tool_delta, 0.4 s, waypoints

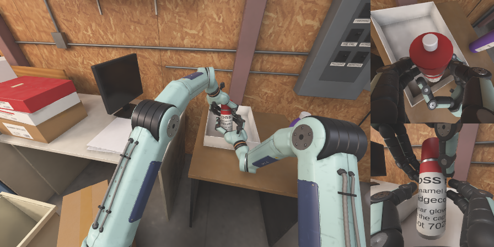R 235 483 708, -15 -15 98, 99 -2 15, 72, tips 0 -48 176, 15 47 178, -15 47 178. L 228 444 722, 51 80 31, 77 -26 -58, 56, tips 0 41 176, 15 -36 178, -15 -38 178. Camera 637, 0 59 81, 100 0 0

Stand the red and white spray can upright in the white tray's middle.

R503500480500500500532t500484500i500516500m500516500 L518495505504504504485t500476493i500519495m500520495
